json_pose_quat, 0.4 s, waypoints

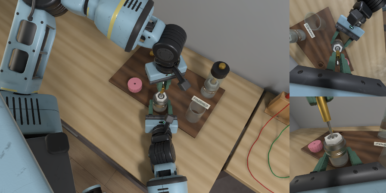R 486 296 37, 33 91 -26, 94 -34 0, 57. L 487 297 164, 0 0 -100, -100 3 0, 14. Base. Camera 310 -16 774, 16 43 -89, 94 -33 1
{"right": {"position": [0.486, 0.296, 0.037], "rotation": [0.347, -0.651, -0.456, -0.498], "gripper": 0.057}, "left": {"position": [0.487, 0.297, 0.164], "rotation": [0.001, -0.696, 0.718, 0.002], "gripper": 0.014}, "base": [0.000, 0.000, 0.000]}

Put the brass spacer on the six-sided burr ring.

{"right": {"rotation": [0.347, -0.651, -0.456, -0.497], "gripper": 0.046}, "left": {"position": [0.487, 0.297, 0.127], "rotation": [0.002, -0.696, 0.718, 0.000], "gripper": 0.000}}
